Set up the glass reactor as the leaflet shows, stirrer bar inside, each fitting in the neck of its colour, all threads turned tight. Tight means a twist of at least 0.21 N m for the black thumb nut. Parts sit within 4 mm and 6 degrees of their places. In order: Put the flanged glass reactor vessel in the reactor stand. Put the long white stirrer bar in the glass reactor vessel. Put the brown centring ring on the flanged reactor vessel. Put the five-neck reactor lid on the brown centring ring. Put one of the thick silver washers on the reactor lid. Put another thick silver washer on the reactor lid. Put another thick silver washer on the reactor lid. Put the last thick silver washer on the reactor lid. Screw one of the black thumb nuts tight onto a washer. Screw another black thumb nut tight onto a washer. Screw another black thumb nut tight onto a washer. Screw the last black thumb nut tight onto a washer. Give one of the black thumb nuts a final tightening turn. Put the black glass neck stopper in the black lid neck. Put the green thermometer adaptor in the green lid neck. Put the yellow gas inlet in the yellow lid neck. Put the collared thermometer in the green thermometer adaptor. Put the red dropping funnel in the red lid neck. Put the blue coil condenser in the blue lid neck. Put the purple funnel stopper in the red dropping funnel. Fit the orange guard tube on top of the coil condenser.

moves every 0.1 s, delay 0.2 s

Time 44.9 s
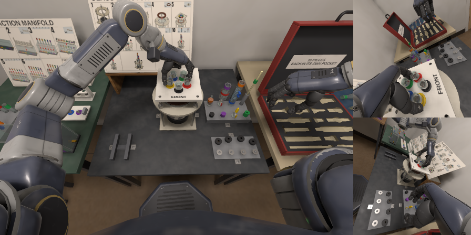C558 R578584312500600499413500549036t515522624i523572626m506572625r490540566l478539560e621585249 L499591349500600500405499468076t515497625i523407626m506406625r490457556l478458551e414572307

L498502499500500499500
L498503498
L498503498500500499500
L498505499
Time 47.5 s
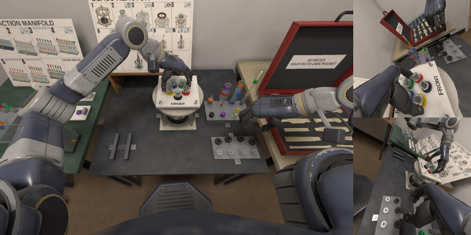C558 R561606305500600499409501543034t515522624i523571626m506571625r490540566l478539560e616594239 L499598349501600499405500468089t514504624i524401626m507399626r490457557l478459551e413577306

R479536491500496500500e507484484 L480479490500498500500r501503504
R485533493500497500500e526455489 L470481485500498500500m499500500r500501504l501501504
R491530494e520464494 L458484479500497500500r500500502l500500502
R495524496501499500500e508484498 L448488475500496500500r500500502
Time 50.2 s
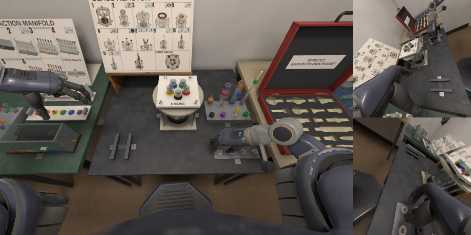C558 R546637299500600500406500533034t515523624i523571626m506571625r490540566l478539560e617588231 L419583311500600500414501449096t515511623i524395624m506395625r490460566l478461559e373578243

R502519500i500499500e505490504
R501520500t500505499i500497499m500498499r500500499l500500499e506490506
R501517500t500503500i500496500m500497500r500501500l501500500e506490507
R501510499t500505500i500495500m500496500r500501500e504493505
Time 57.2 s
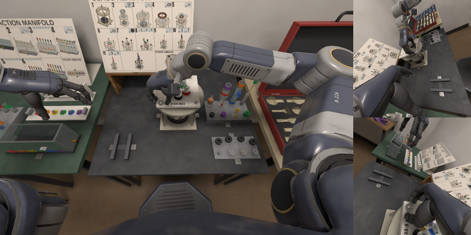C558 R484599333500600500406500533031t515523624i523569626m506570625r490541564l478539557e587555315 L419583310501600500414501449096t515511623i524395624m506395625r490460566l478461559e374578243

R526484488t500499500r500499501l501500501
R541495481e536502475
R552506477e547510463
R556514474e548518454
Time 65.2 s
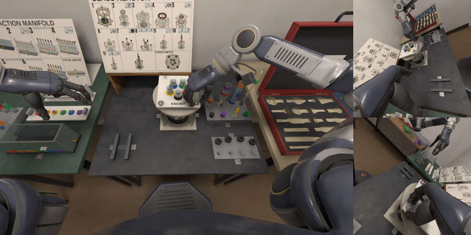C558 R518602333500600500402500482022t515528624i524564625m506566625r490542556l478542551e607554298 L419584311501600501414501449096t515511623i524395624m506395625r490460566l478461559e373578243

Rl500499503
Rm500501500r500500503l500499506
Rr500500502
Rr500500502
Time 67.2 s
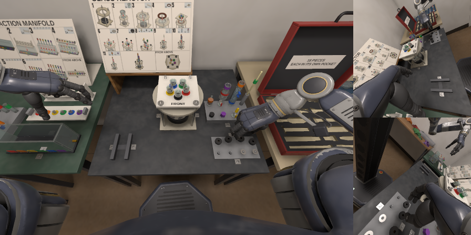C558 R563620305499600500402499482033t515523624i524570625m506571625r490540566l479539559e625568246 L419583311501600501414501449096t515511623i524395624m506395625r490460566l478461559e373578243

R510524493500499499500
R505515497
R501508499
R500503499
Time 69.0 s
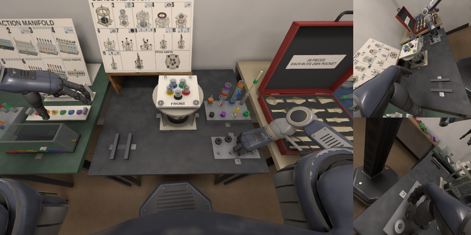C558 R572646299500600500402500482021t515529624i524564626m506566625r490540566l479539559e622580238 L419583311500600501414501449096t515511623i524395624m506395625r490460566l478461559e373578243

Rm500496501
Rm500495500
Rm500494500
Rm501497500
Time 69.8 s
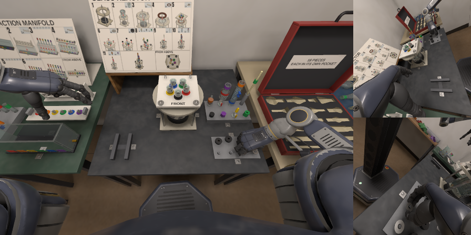C558 R572646299500600500402500482017t515529624i524562625m506560626r490540566l479539559e622580238 L419583311500600500414501449096t515511623i524395624m506395625r490460566l478461559e373578243

R499482501t501507499m500496499r500500497l501500498e503489503
R496471507t501508499i499495499r500500497l501501498e504488508
R492463513m500496499l501501498e505486517
R485459522t501509498m500496498r500500497l500500498e506484530
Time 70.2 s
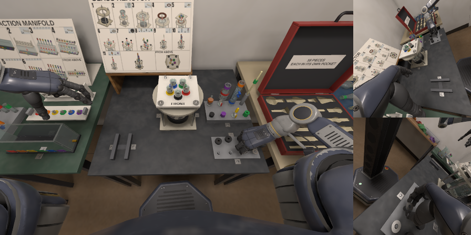C558 R571641300500600500402500482016t515530624i524562625m506560625r490540562l479539556e622578238 L419583311500600501414501449096t515511623i524395624m506395625r490460566l478461559e373578243

R478457531t501510497i499495498m500495498l500500498e505483542
R472459537t501511497i499494498r500501498l500500498e501482552
R468462540r500501498l500501498e496483556
R464465541t501511497e491483557
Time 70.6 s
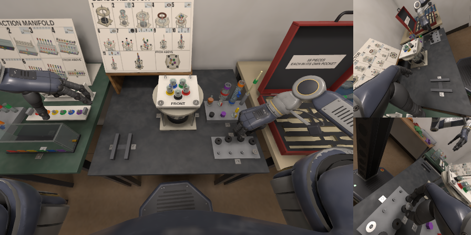C558 R562620314500600500402500481015t515530624i523562625m506559625r490540558l479540553e625568257 L419583311500600500414501449096t515511623i524395624m506395625r490460566l478461559e373578243

R461468540r499501499l500501499e485483557
R459470540e479483556
R457472539e474483555
R455475538r500501499l500501499e468484551
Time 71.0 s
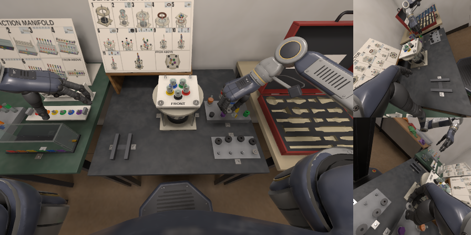C558 R545605332500600500402500482015t515530624i523562625m506559625r490541557l478541552e618561282 L419583311500600501414501449096t515511623i524395624m506395625r490460566l478461559e373578243

R453477537e463484548
R451479536e459486544
R450481534e454488541
R448485532e450492537
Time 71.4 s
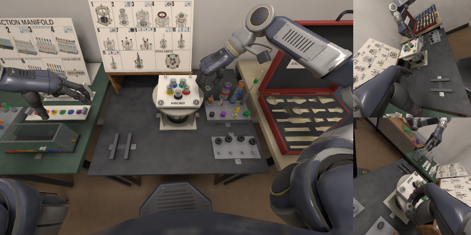C558 R523594350500600500402500482015t515530624i523562625m506559625r490542556l478542551e602553304 L419583310500600500414501449096t515511623i524395624m506395625r490460566l478461559e373578243

R447488530e447494532
R450494526e447494526
R456500522e452499519
R465506516e461504513
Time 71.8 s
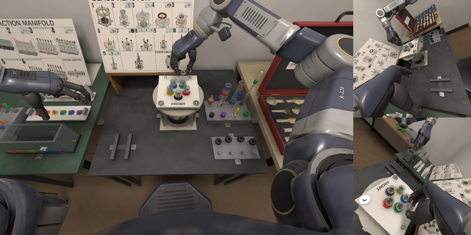C558 R500589363500600499402500481015t515530624i523562625m506559625r490542556l478542551e579549318 L419583310500600501414501449096t515511623i524395624m506395625r490460566l478461559e374578242

R476512510e473506508
R488513505e484507505
R497510501t501509497i500495499r500501500e493505503
R500506499t501508498i500496499m499496499
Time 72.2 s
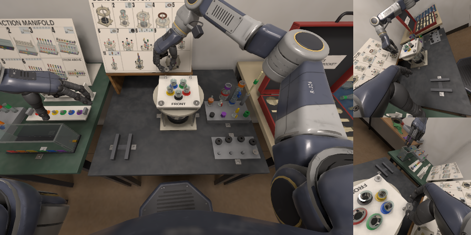C558 R488593369500600500402500482015t515530624i523562625m506559625r490542556l478542551e566551322 L419583310501600501414501449096t515511623i524395624m506395625r490460566l478461559e374578242

hold
hold
Rm500497498
hold
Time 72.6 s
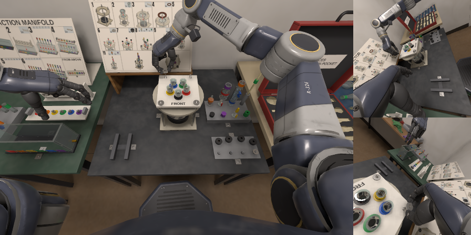C558 R487595369500600500402500482015t515530624i524562625m506559626r490543556l478542551e566552322 L419583310501600501414501449096t515511623i524395624m506395625r490460566l478461559e374578242

hold
hold
hold
R502499499
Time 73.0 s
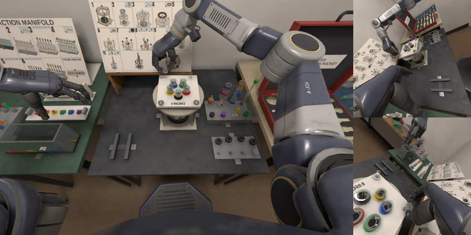C558 R487595369500600500402500482016t515530624i524562625m506559625r490543556l478542551e566552322 L419583310501600501414501449096t515511623i524395624m506395625r490460566l478461559e374578242

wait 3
R501502499
R501504499
R500504498
R500505498
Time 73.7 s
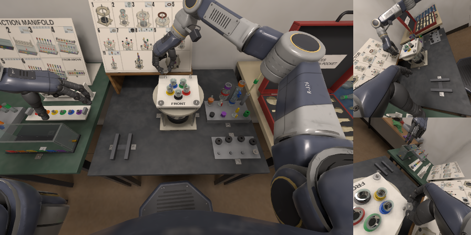C558 R488595369500600500402500482016t515530624i524562625m506559625r490543556l478542551e566552322 L419583310501600501414501449096t515511623i524395624m506395625r490460566l478461559e374578242

R501507499
R501509499
R501510499
R501509499
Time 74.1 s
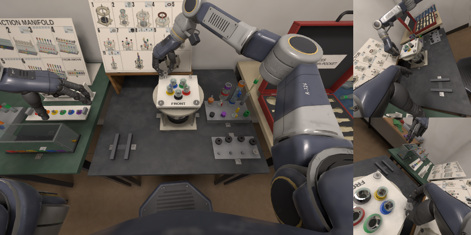C558 R487598369500600500402500482016t515530624i524562625m506559625r490543556l478542551e566553322 L419583310501600501414501449096t515511623i524395624m506395625r490460566l478461559e374578242

R501505499
hold
hold
Rt501506499m500498500
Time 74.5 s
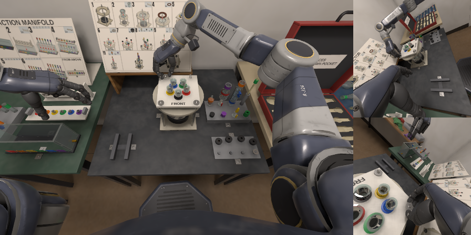C558 R487602369500600500402500482016t515530624i524562625m506559625r490543556l478542551e566556322 L419583310501600501414501449096t515511623i524395624m506395625r490460566l478461559e374578242

Rt500502500i500499500m500499500
Rt500499500i500501500m500501500
Rt500498500i500502500m500502500
Rt500497500i500504500m500503500
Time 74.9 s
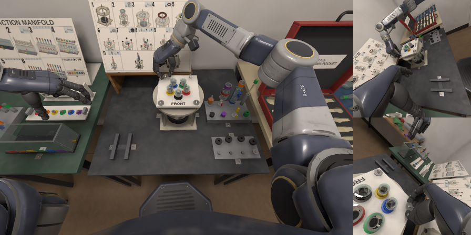C558 R487602369500600500402500482017t515529625i524563626m506560626r490543556l478542551e566556323 L419583310501600501414501449096t515511623i524395624m506395625r490460566l478461559e374578242

Rt500496500i500505500m500504500
Rt500496500i500505500m500508500r500500503l500498504
Rr500499504l500499503
Rr500498507l501498506
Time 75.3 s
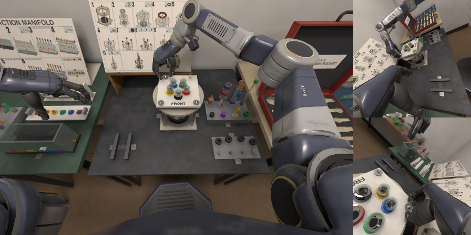C558 R487602369500600500402500482025t515526625i524567626m506564626r490543556l478542551e566556323 L419583310501600501414501449096t515511623i524395624m506395625r490460566l478461559e374578242

hold
Rr500500503l500500503
Rr500500502l500500502
R502499499r500500502l500500502
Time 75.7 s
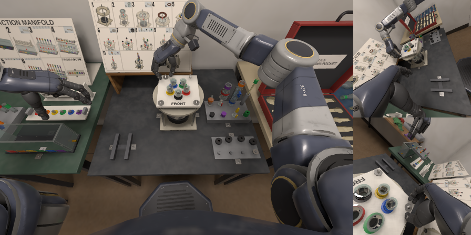C558 R487601369500600500402500482030t514524625i524569626m506569626r490541563l478540557e566556323 L419583310501600501414501449096t515511623i524395624m506395625r490460566l478461559e374578242

R502495499
R501491499
R501490499r500499501
R501491499
hold
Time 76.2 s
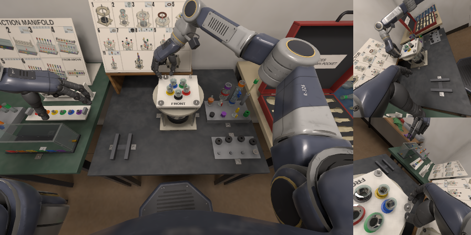C558 R487599369500600500402500482031t514524625i524569626m506569626r490541565l478539559e566554322 L419583310501600501414501449096t515511623i524395624m506395625r490460566l478461559e374578242

hold
hold
R501497498e498495500 L501497499e500496501
R501490498e498488500 L501490499e500489501
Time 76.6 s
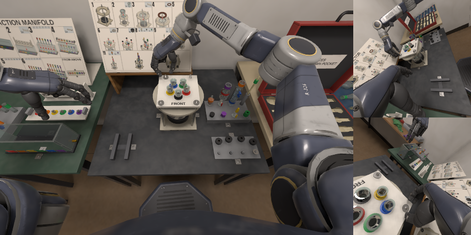C558 R487597369500600500402500482031t514524625i524569626m506569626r490540566l478539559e566554322 L419583310501600501414501449096t515511623i524395624m506395625r490460566l478461559e374578242

R501482499e498483500 L501482499e500483502
R501478499e498481501 L501478498e500479503
R501477499e497481501 L501477499e500479503
R501480499e498481501 L501480499e500480502
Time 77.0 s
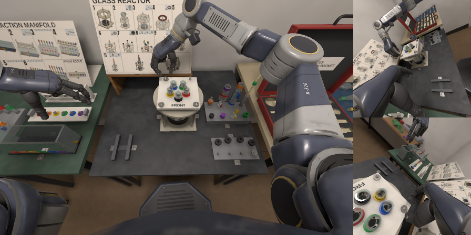C558 R487597369500600500402500482031t514524625i524569626m506569626r490540566l478539559e566553322 L419582310501600501414501449096t515511623i524395624m506395625r490460566l478461559e373577242

R501487499e499485500 L501487499e501485500
Re498493501
hold
hold
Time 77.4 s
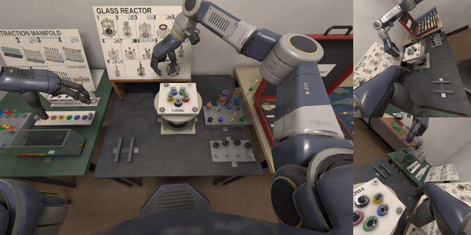C558 R487598369500600500402500482031t514524625i524569626m506569626r490540566l478539559e566553322 L419583310500600500414501449096t515511623i524395624m506395625r490460566l478461559e374578242

hold
hold
B499497498
B497486492
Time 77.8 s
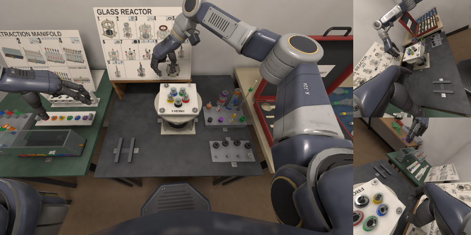C558 R487597369500600500402500482031t514524625i524569626m506569626r490540566l478539559e566553322 L419583310501600500414501449096t515511623i524395624m506395625r490460566l478461559e374578242

B495472483
B493464478
L509497499 B493466479
B496477487
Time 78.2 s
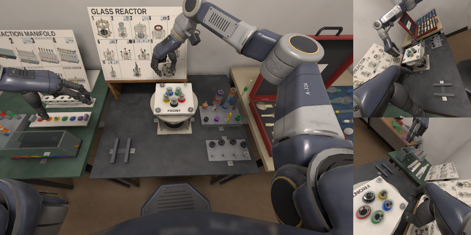C558 R489597369501600500402501482031t514524625i524569626m506569626r490540566l478539559e572553321 L420583310501600500414501449096t515511623i524395624m506395625r490460566l478461559e378577244

hold
hold
hold
hold
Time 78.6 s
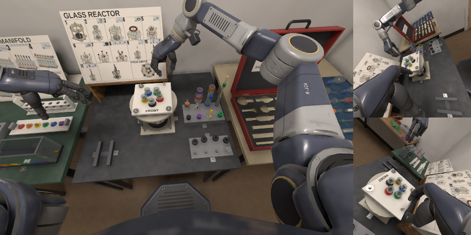C558 R486597369499600500402499482031t514524625i524569626m506569626r490540566l478539559e563553323 L418582310500600501414500449096t515511623i524395624m506395625r490460566l478461559e371578242

L507497499500500501500
hold
hold
hold
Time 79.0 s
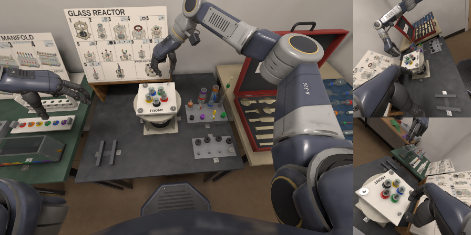C558 R488597369500600500402500482031t514524625i524569626m506569626r490540566l478539559e566553322 L419583310500600500414500449096t515511623i524395624m506395625r490460566l478461559e373577243

hold
hold
R509502493500501500500t501499500i499501500m500501500
R518506486500502500500
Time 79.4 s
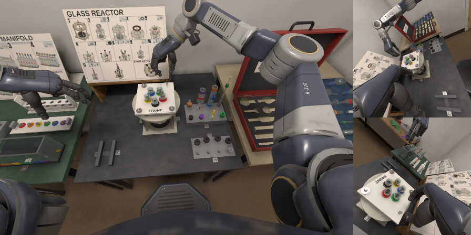C558 R487597369500600500402500482031t514524625i524569626m506569626r490540566l478539559e566553322 L419583310500600500414500449096t515511623i524395624m506395625r490460566l478461559e374577242

R530512476500505500500
R540517467500507501500e556506478
R546520461500509501500e561506469
R548522459500510500500e556507464
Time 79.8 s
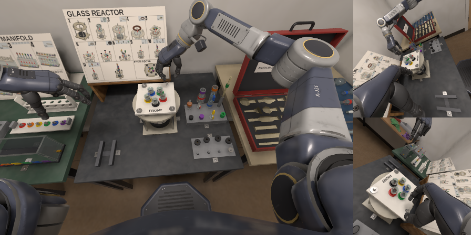C558 R497601361500600500401500487032t515523625i523570626m506570626r490540566l478539559e584555316 L419583310500600500414500449096t515511623i524395624m506395625r490460566l478461559e374577242

R548523459499511500500e553507458 Le500501503
R548524459499511500500e549507452
R547525459500511500500e543507448
R547526460500512500500e538507443
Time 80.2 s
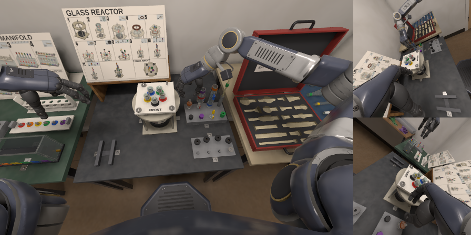C558 R518611344500600500400500504033t515523625i523570626m506570626r490540566l478539559e609557297 L419582310500600500414500449096t515511623i524395624m506395625r490460566l478461559e373577243

R547527461499512500500e531508437
R546528461499512500500e525508434
R545530462500512500500
R544532463500511499500
